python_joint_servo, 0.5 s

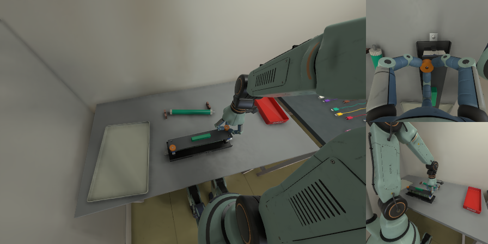R joints 16 -4 131 5 42 -168, 295 -83 85, 1 0 -100, -85 52 0, 22, tips 0 -19 132, 16 9 133, -17 10 132. Torso joints 153. Base. Head -14 56. Camera 51 193 591, 54 -14 -83, -24 -97 0
arm.servo_j([0.274, -0.078, 2.288, 0.085, 0.736, -2.924])
arm.gripper.move(0.022)
arm.move_thumb(0.000, -0.019, 0.132)
arm.move_index(0.016, 0.009, 0.133)
arm.move_middle(-0.017, 0.010, 0.132)
torso.move(0.153)
base.move(0.000, 0.000, 0.000)
head.move(-0.245, 0.978)

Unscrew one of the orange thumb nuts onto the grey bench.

arm.servo_j([0.278, -0.077, 2.282, 0.090, 0.746, -2.100])
arm.gripper.move(0.030)
arm.move_thumb(0.000, -0.023, 0.132)
arm.move_index(0.020, 0.012, 0.133)
arm.move_middle(-0.020, 0.012, 0.132)
